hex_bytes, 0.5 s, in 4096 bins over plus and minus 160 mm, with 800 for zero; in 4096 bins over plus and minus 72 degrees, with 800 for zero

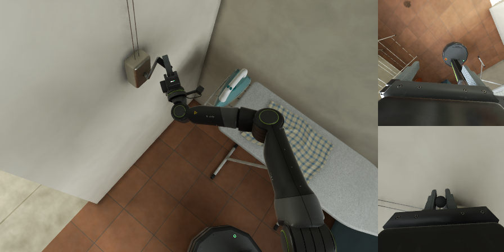R 5 768 565, -31 -14 94, 15 97 20, 22. L 188 701 -615, 0 100 0, -11 0 99, 110. Camera 2032, 11 92 37, 99 -12 0

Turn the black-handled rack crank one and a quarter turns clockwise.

7DEC037FF7FD800802DCA7F78037FC8008007FF000
